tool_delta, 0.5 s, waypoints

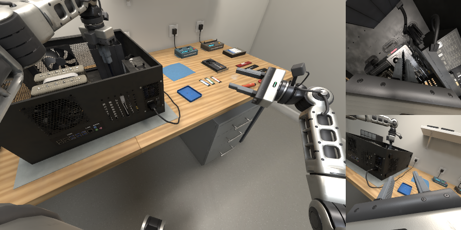R 213 243 409, -83 0 55, 47 -51 72, 50. L -273 246 565, -1 100 7, 94 3 -35, 8. Camera 409, 0 71 70, 100 0 0

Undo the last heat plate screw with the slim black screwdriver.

R500499501500500500500 L497503500499499636492
